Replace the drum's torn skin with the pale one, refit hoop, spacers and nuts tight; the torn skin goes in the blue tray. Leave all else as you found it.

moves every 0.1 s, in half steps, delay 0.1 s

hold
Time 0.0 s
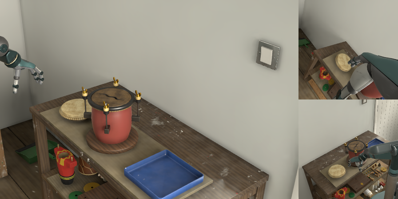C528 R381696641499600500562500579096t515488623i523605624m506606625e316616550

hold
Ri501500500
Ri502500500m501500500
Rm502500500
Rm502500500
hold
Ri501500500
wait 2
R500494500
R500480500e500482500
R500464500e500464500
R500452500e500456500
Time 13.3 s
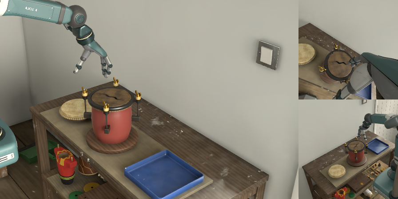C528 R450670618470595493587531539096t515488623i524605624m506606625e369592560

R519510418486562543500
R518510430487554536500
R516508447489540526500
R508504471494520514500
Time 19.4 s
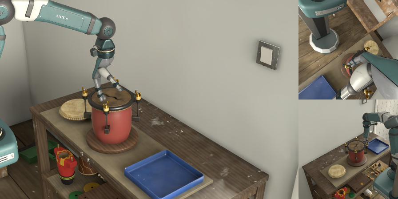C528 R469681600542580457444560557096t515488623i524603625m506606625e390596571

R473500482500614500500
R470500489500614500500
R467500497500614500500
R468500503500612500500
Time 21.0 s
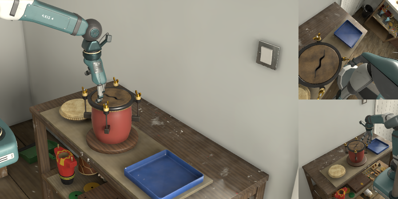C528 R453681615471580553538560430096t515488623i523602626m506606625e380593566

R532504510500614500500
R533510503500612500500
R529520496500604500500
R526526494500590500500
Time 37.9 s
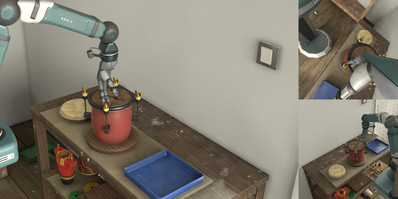C528 R469685603536580452452560564096t515488623i525606624m506606625e393597573

R502500517500388500500
R500500518500388500500
R497500517500388500500
R496500513500396500500i501500500
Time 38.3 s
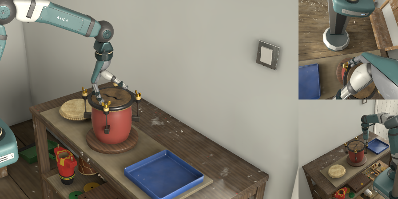C528 R471685608559580488422560516096t515488623i524606624m506606625e390596572

R496500509500434500500
R499500503
hold
R502500499500500500500
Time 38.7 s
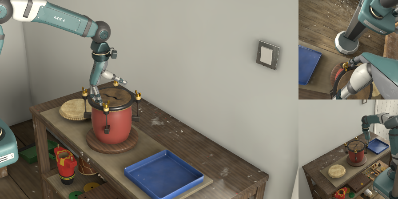C528 R470685611558580518424560476096t515488623i524606624m506606625e388596571

R501498497500506500500i501500500
R503486492500536500500i501500500
R503474483500572500500i500500499
R501476475500596500500
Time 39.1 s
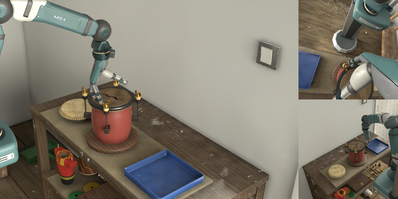C528 R470684610559580511422560485096t515488623i525606624m506606625e388596571

R501486470500608500500
R495494469500614500500
R489498470500616500500i500504499
R482500473500614500500
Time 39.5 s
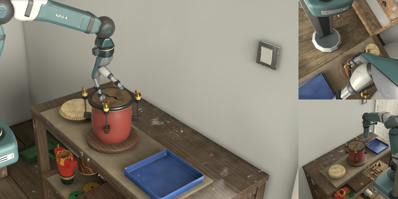C528 R469681602546580461439560552096t515488623i524602626m506606625e389596571

R476502479500614500500
R471500483500614500500
R468500490500614500500
R467500497500614500500
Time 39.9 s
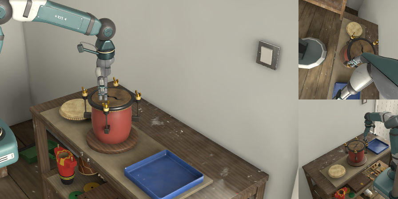C528 R462681596501580440499560580096t515488623i524606624m506606625e389596569

R467500506500614500500
R470500511500614500500
R471498517500614500500
R476500523500614500500
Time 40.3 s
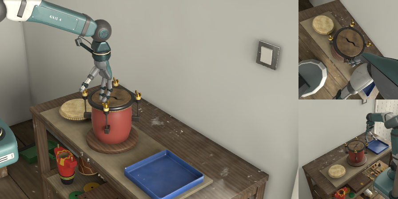C528 R453681599455580460560560553096t515488623i524606624m506606625e385594567

R481500528500614500500
R487500531500614500500
R493500535500614500500
R499500534500614500500
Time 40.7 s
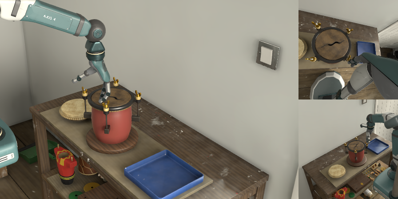C528 R449681607440580508579560490096t515488623i524606624m506606625e381593566

R507500532500616500500
R515498530500616500500
R521500528500614500500
R525500523500614500500
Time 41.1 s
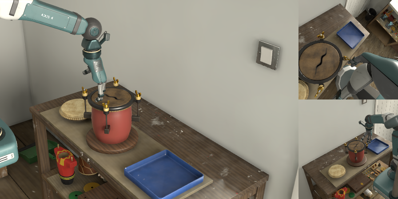C528 R452681615467580550544560433096t515488623i524606624m506606625e380593566

R529500517500616500500
R533504508500616500500
R532510502500612500500
R529520496500604500500
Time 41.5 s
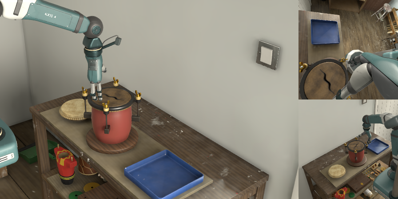C528 R460681619517580558478560423096t515488623i524606624m506606625e382594568

R525528492500590500500
R515520495500554500500
R505506497500520500500
hold
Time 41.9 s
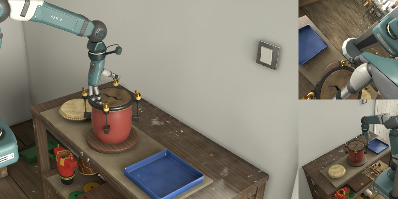C528 R466686617543580541442560445096t515488623i524606624m506606625e386595571

hold
R497500495500460500500
R492500488500420500500
R486498487502402499500
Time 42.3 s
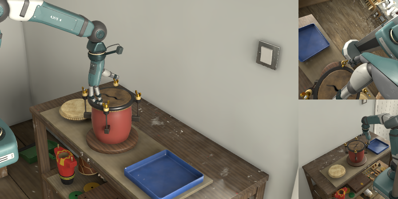C528 R465686616535580549454560435096t515488623i524606624m506606625e386595570

R484500490500400500500
R486500489500400500500
R487500488500400500500
R491498487500400500500
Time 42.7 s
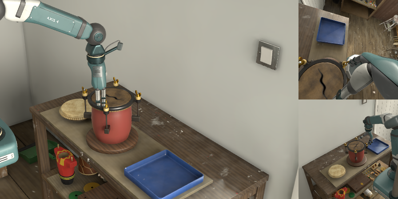C528 R460685614492580560510560421096t515488623i523606624m506606625e384594568

R494500488500400500500
R495500487500400500500i502500500
R497500486502400499500
R499500485502400499500
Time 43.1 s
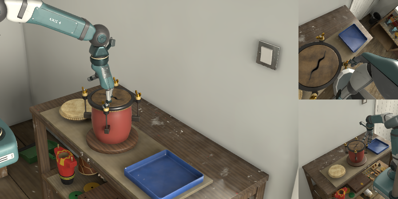C528 R457685611454580539561560449096t515488623i524606624m506606625e385594568

R501500484500400500500i499500500
R503500485500400500500i499500500
R504500487500400500500
R507500487500400500500
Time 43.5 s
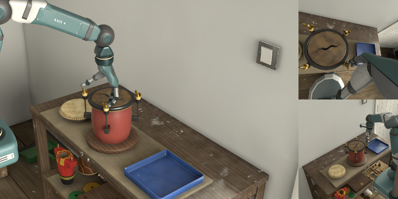C528 R457685606440580497580560504096t515488623i524606624m506606625e389595569

R510500488500402500500
R509500491500414500500
R508498494500428500500
R506500495500448500500
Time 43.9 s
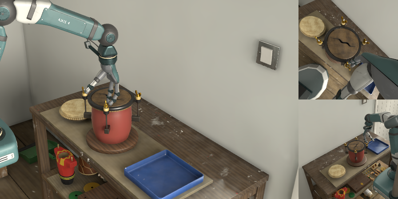C528 R459685602455580460559560554096t515488623i524606624m506606625e391596570

R504500495500464500500
R504500498500480500500
hold
hold
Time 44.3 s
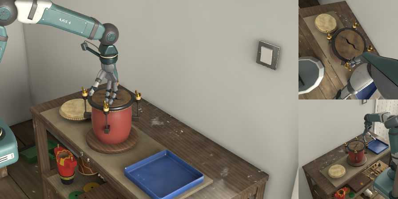C528 R460685601466580450545560566096t515488623i524606624m506606625e392597571

R500478500t500505501i500492501m500494500
R500462500t500512501i500485501m500488500
R500472500503504496500t500513501i500485501m500488500
R501492502504508491500t500513500i500488500m500488500
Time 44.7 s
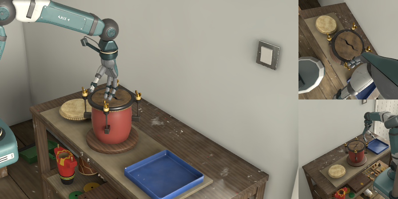C528 R460680601466580451546560566086t515495624i523595625m506598625e391596570

R502504504505512488500t500512500i500488500m500488500
R502506504507514487500t500513500i500488500m500488500
R503506505508514485500t500513500i500488500m500488500
R503508505511516483500t500512500i500494500m500488500
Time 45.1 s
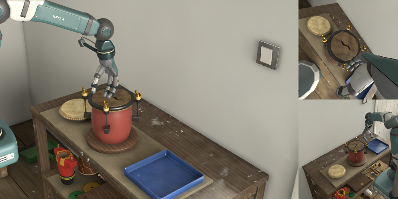C528 R461681602469585457557552564057t515510624i523580625m506584625e387595568

R501510506512518480500t500509500i500495500m500495500
R504510507514518479500t500502500i500496500m500495500
R504510507516520478500t500502500m500497500
R504510507519522479500
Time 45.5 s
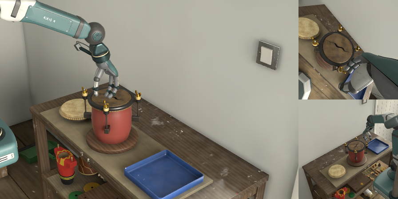C528 R462684604477593470572537559040t515520624i523573625m506575625e381593566

R502510508519520479500
R501512506517518480500t500503500i500498500m500498500
R503512505518516482500t500501500i501500500m500499500
R503510505517516485500
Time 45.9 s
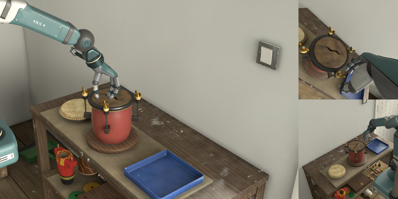C528 R463686606488598485584518551036t515521624i523572625m506572625e375592563

R500508504516514487500i500501500
R500506504514510488500
R502506504511508490500
R502506504510508493500
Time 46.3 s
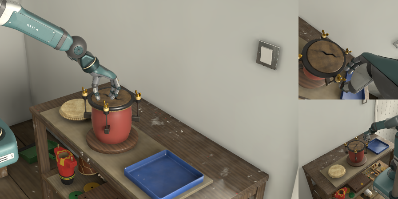C528 R464688608497600497590504544036t515521624i524572625m506572625e371592561

hold
hold
hold
R500514500
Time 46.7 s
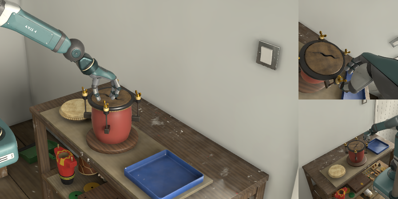C528 R464689608499600500591501542036t515521624i524572625m506572625e370592561

R500528500
R500534500
R500534500
R500532500501500497500
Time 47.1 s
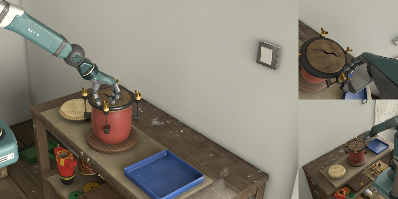C528 R464693608499600500591501542036t515521624i524572625m506572625e373592562

R500530500
R500518500500500500500
hold
hold
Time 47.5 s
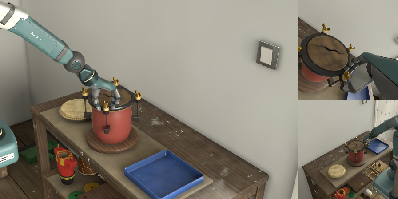C528 R464699608500600500591500542036t515521624i524572625m506572625e376593563

hold
Rt500505500i500495500m500495500
hold
Rt500505500i500495500m500495500
Rt500504500i500495500m500495500
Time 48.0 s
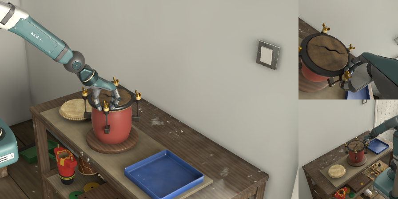C528 R464699608500600500591500542028t515525624i524568625m506568625e376593563

Rt500504500i500495500m500495500
Rt500504500i500495500m500495500
Rt500504500i500494500m500495500
Rt499504500i500494500m500495500
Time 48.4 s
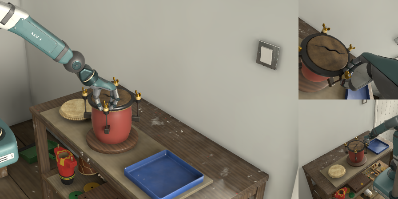C528 R464699608500600500591500542018t516530624i524563626m506562625e376593563

Rt499504500i500494500m500499500
Rt499499500i500494500
Rt500504499i500498499m500497499
Rt501508497i499497498m500494497
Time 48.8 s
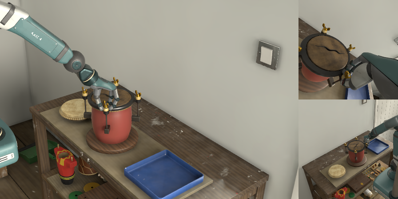C528 R464699608500600500591500542014t515530625i524558626m506562626e376593563

R499496498i499499498m500495498
R499488498t501507498i499498499
R500478500
R500466500
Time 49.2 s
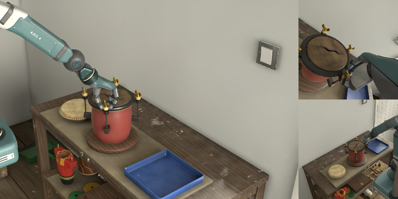C528 R464698608500600500591500542013t516532624i524559625m506561626e375592563

R500460500
R500458500
R500468500
R500484500
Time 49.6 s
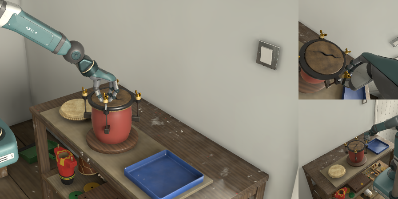C528 R464689608500600500591500542013t516532624i524558625m506561626e371592561

hold
hold
hold
R503494480500506500500
R510492459500510500500
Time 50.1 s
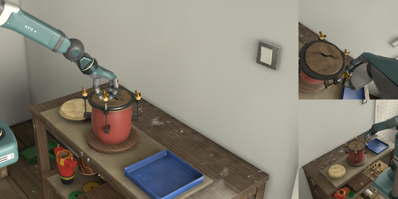C528 R464688608500600500591500542013t516532624i524558625m506561626e370592560

R516508438500516500500
R518532430500518500500
R514562448500514500500
R507588474t501507498i499496499m500495498
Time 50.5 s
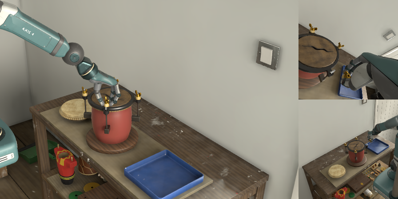C528 R467690597500600500595500532013t516532624i524558625m506561626e369592560

R504600491t501508498m500494498
R503602496t501509498
R499602498t500509498
R499600498
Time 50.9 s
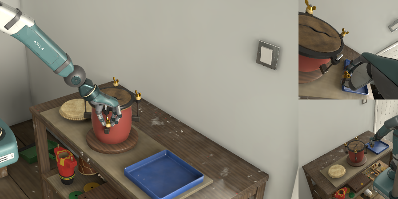C528 R468711594500600500596500529012t516532624i523558626m506560626e384594564

R499602498
R500600500
R500592500
R500580500
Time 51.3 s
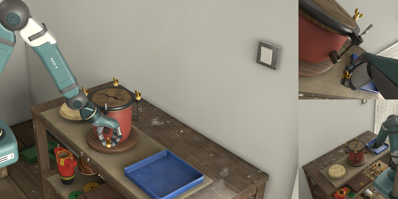C528 R467733594500600500596500529012t516532624i523558626m506560626e403601570

R499560498
R499540498t500507498m500495498
R499528498t499506498i500497499m500496498
R500522500
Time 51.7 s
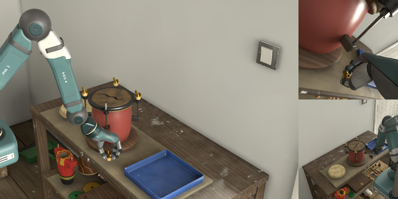C528 R467746594500600500596500529012t516532624i523558626m506560626e416610574

hold
Ri500498499
hold
hold
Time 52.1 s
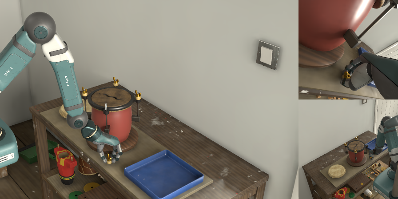C528 R467749594500600500596500529013t515531624i524558625m507560625e418612575

R500502500t500505499i499499500m500497499
Rt500502500i500499500m500499500
Rt500499500i500501500m500501500
Rt500497500i500503500m500503500
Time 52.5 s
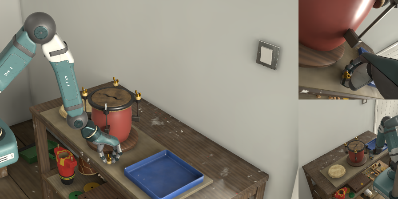C528 R467749594500600500596500529014t515531624i524558625m507561626e419612575

Rt500495500i500505500m500505500
Rt500491500i500511500m500509500
Rt500495500m500507500
hold
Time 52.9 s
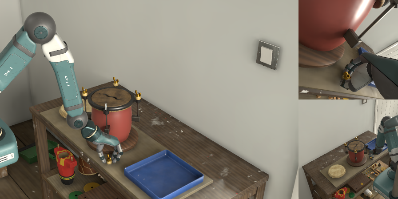C528 R467749594500600500596500529024t515526624i524563625m507566626e419612575

hold
hold
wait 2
R500474500t500489500i500512500m500511500
R500446500t500477500i500523500m500523500
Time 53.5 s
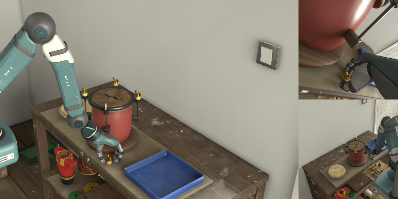C528 R467749594500600500596500529032t515523624i524570625m507570626e419612575

R499418498t500467499i499529500m500533499
R500400500t500473498i499522499m500526499
R500386500i499512499
R500378500i500507499
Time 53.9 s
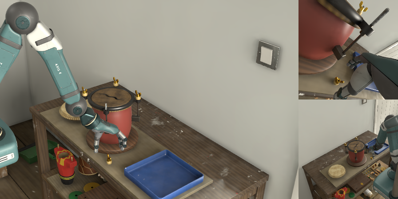C528 R468733594500600500596500529092t515493624i524599626m507601626e404602570

R500376500
R500376500
R502376504502504504500i500501500
R504380512506510508500
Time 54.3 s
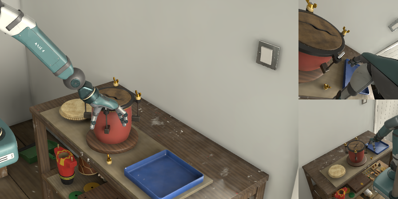C528 R467707594500600500596500529096t515488623i524605624m507606625e380593563

R513406538520532526500
R520436566531558543500
R529464584534576553500
R532478589529582553500
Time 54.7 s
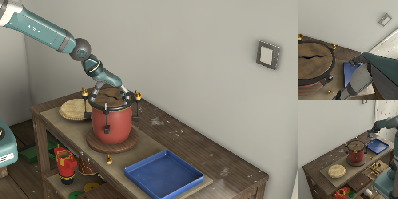C528 R468687600489599512599510513096t515488623i524605625m507606625e374592561

R537484591521586550500
R543486593513590547500
R547492588506588542500
R546494582498584537500
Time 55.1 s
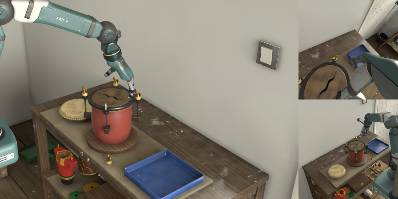C528 R477681622471583547572551454096t515488623i524605625m507606625e393597571

R540496565494570528500
R531500547492554520500
R517500525496530509500
R506500508
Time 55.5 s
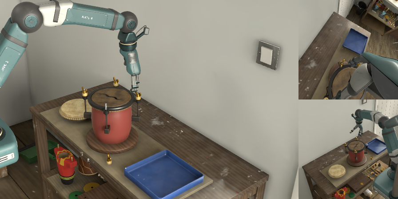C528 R486680637481580557527560425096t515488623i524605625m507606625e409607583

hold
R499500498500500500500
R500500500
hold
